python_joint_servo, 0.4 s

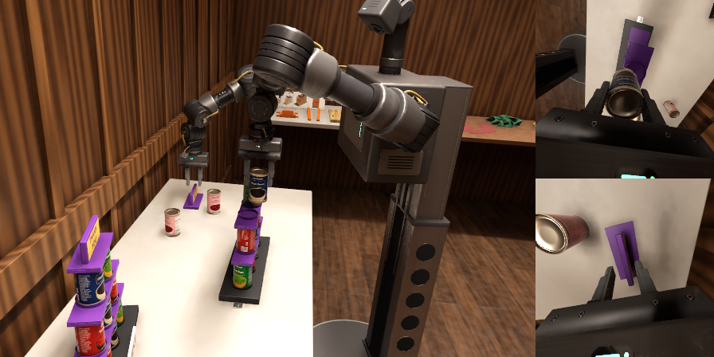R joints 90 24 -130 56 -56 21 -137, 638 -351 86, 0 0 -100, 100 -7 0, 36. L joints 117 22 -108 126 -69 16 94, 417 144 301, 0 0 -100, 99 -16 0, 52. Torso joints 752. Base. Camera 489 1242 750, -8 -92 -37, -100 7 6
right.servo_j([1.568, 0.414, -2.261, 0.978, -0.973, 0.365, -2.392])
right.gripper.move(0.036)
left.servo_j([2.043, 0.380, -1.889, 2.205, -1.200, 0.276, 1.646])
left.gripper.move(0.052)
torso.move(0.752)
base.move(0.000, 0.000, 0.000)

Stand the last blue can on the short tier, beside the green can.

right.servo_j([1.572, 0.418, -2.259, 0.987, -0.975, 0.361, -2.390])
left.servo_j([1.982, 0.367, -1.941, 2.123, -1.190, 0.212, 1.565])
left.gripper.move(0.042)
torso.move(0.751)
